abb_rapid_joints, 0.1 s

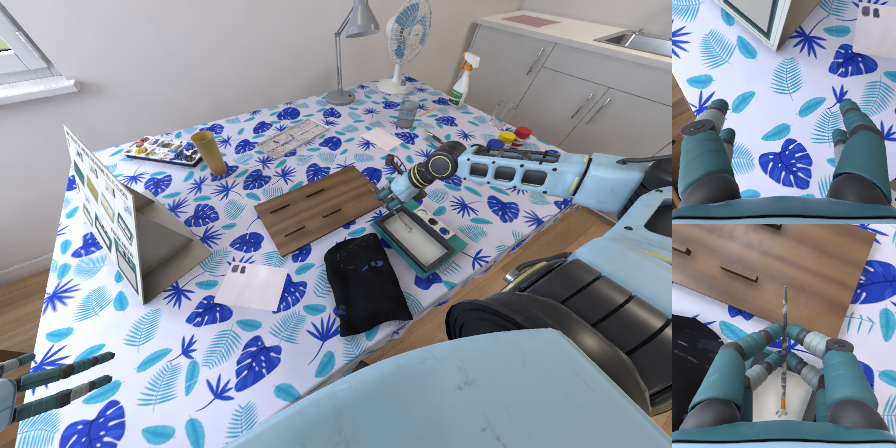R joints -7 93 -11 112 91 -41 80, 479 -365 84, 46 26 -85, 50 -87 0, 0, tips 19 -7 130, 19 9 130, -19 9 130, -19 -8 131. L joints -2 146 -43 140 46 9 149, 351 361 122, 46 -21 -86, -42 -91 0, 112, tips 19 66 131, 19 -66 131, -19 -66 131, -19 66 131. Torso joints 623. Base. Head -26 52. Camera 119 -33 566, 55 -27 -79, -44 -90 0
T_ROB_R: MoveAbsJ [-7.4,92.6,-10.6,112.4,90.7,-40.6,80.1], vmax, fine, tool0;
T_ROB_R: g_MoveTo 0.0;
T_ROB_R: Set_thumb [18.6,-6.8,130.4];
T_ROB_R: Set_index [18.6,8.7,130.3];
T_ROB_R: Set_middle [-18.6,8.5,130.4];
T_ROB_R: Set_ring [-18.6,-8.5,130.5];
T_ROB_L: MoveAbsJ [-1.6,146.1,-42.7,140.1,46.0,8.5,149.4], vmax, fine, tool0;
T_ROB_L: g_MoveTo 111.7;
T_ROB_L: Set_thumb [18.6,66.1,131.0];
T_ROB_L: Set_index [18.6,-66.1,131.0];
T_ROB_L: Set_middle [-18.6,-66.1,131.0];
T_ROB_L: Set_ring [-18.6,66.1,131.0];
Set_torso [623.2];
Set_base [0.0,0.0,0.0];
Set_head [-26.0,52.1];

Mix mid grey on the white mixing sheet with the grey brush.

T_ROB_R: MoveAbsJ [-4.7,84.5,-8.5,111.8,84.4,-48.0,80.9], vmax, fine, tool0;
T_ROB_R: Set_thumb [18.6,2.4,126.4];
T_ROB_R: Set_index [18.6,-8.2,121.4];
T_ROB_R: Set_middle [-18.6,-9.7,121.3];
T_ROB_R: Set_ring [-18.6,11.0,119.8];
